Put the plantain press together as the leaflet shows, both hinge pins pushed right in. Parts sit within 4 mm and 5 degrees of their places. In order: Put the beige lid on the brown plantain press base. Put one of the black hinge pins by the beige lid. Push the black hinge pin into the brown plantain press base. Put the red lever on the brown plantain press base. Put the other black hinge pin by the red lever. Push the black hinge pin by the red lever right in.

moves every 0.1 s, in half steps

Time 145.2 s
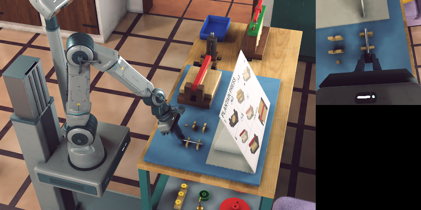C541 R513844586545588483465500406021e425730589

R499482503
R497466511
R486456539
R476460568
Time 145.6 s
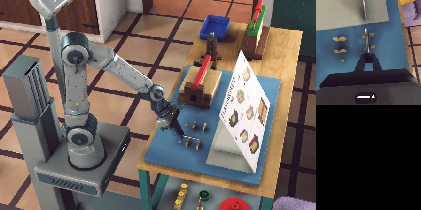C541 R512839587545588483465500406021e420729589

R467462589500498500500
R461466594
R452470592
R447474590
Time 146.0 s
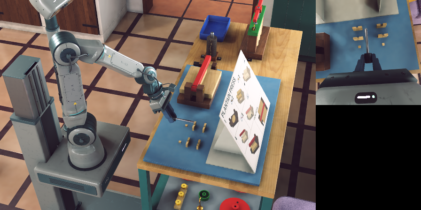C541 R504831607545588483466500406021e411729590

R452478592
R462480598
R474482603501498502500
R482482606
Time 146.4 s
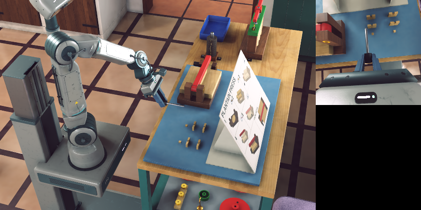C541 R495826627545588484466500406021e410729591

R487484606
R488484605
R490484599
R494488590
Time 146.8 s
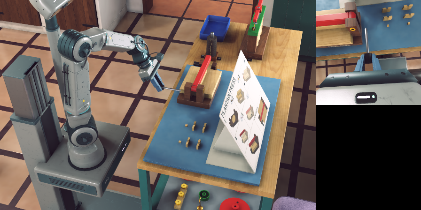C541 R493823649545588484466500406021e421730596

R500492570
R503496546
R502498521
hold
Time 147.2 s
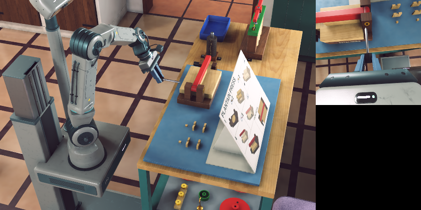C541 R493822659545588484466500406021e429731600

hold
hold
hold
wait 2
R508508494
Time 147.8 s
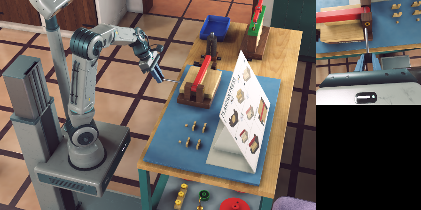C541 R493822659545588484466500406021e429731600

R518518486
R521520485499502498500
R520516487
R518510491
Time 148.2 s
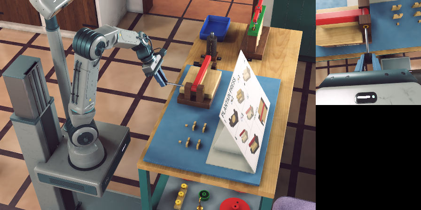C541 R498826657546587483466500406021e431732600

R519508493
R515502495
R515500495
R515500495
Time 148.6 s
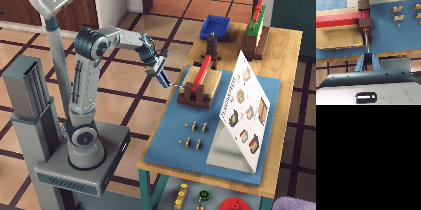C541 R500826656546587484466500406021e433732601

R519500493
R517500494
hold
hold
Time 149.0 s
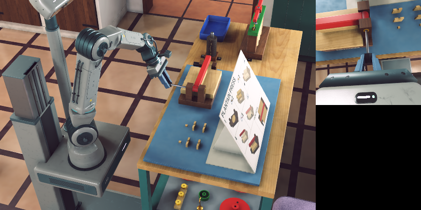C541 R502826655545587483465500406021e434732601

R504500498500500500516
hold
hold
hold
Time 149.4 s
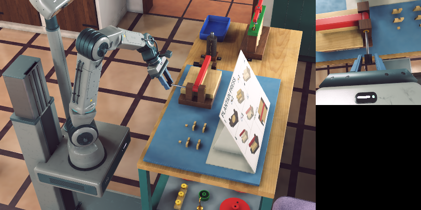C541 R503826655545588483465500406037e434732600

R498498501500498500540
R493486504500496500540
R487474505501492502540
R489476505501480506533
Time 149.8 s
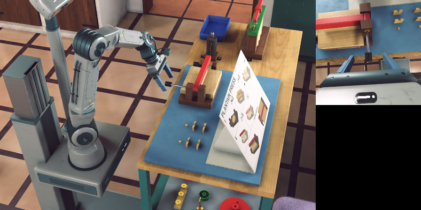C541 R501823655545588485469500405103e432732600

R496484505500470509500
R502492504499464512500
R504494500497464513500
R509496500497462513500
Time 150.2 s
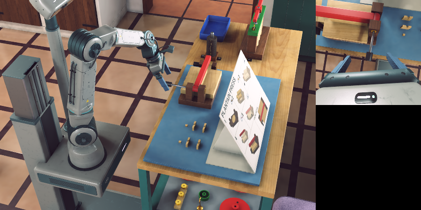C541 R501821656540592495494497400110e428731597

R511496499497462513500
R510496497497462511500
R510496497495462512500
R510494497494462510500
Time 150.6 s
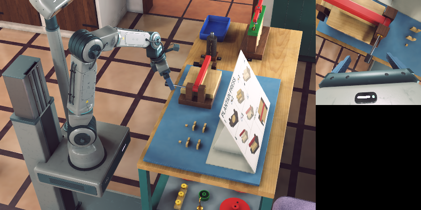C541 R503821656532595502522495403110e429731596

R508494498494462510500
R507494496492462511500
R507494496492462511500
R507494496491462509500
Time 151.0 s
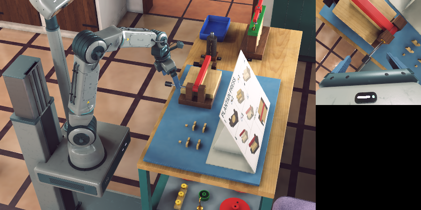C541 R505819655524597505547493412110e432731595

R505494497490462507500
R507494496490462507500
R507494496490462507500
R508494494489464505500
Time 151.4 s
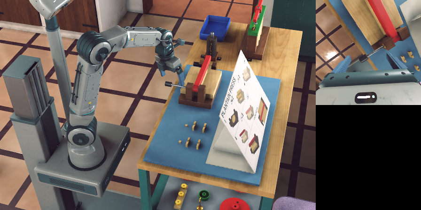C541 R506818654517598503570490429110e436732595

R508496494487464505500
R512496492487462505500
R512496494488462504500
R512496494488464504500
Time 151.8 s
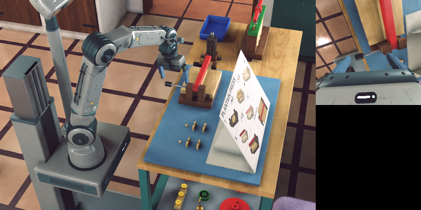C541 R508817653514599499586487451110e440733594

R511496495487468502500
R511496495491476500500
R506496495496484500500
R503498496498492501500
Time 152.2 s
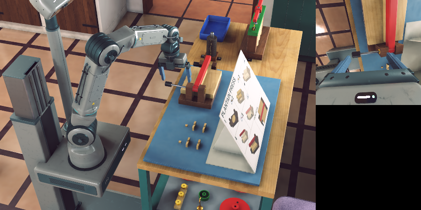C541 R510817652514599495593486466110e443734594

R502498499
hold
hold
hold
R499516503
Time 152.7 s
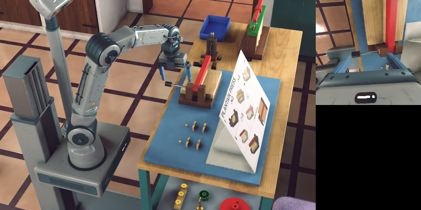C541 R510816652513599495593486466110e444734594

R498532505499500498500
R500536504
R498530501
R500524500
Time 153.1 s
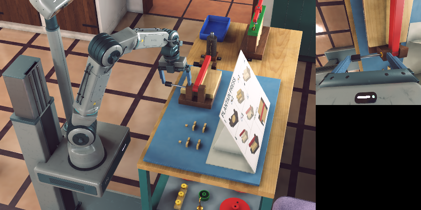C541 R510822653515599495593484466110e446735595

R499526498501500502497
R504526498
R504524498501500506491
R509524495501498506500
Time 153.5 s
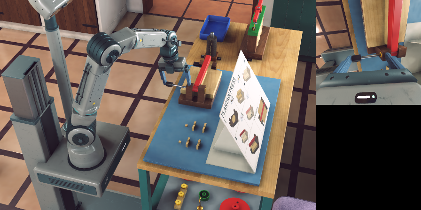C541 R511823652519598493592480467102e445735596

R508524494501496506487
R514524493503496505500
R514524493502498504487
R521524492501498502500
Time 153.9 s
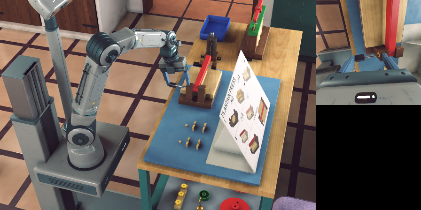C541 R512822652522597493592477469081e444735596

R519526493501500502486
R523526493500500500500
R519528493499500498487
R522526491497500495500
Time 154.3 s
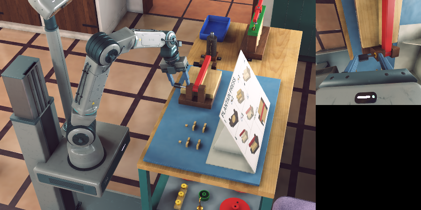C541 R515822651527596491591471470058e444735596

R521528492497500490487
R525528492495500487500
R521528492495500485480
R524528490
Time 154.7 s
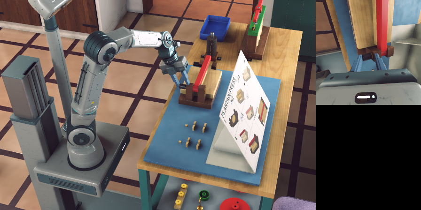C541 R518822650540591487586458471033e442734598

R518532491
R519532493501500506500
R517530494502500504511
R511526495
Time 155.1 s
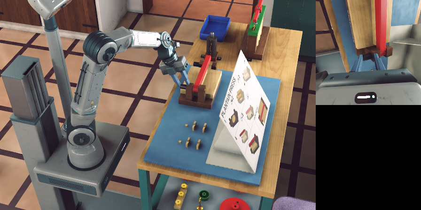C541 R518822650541590486586457472044e442734598

R505502502500500500500
hold
hold
R498502501501500502496
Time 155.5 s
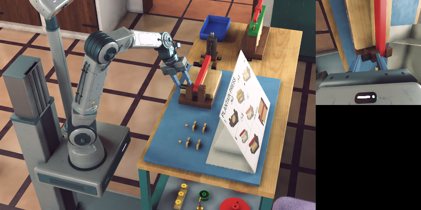C541 R519822650541590486585457472044e442734598

R498502501501500502500
R498502501501500502518
R495492503
R487476505501500502522
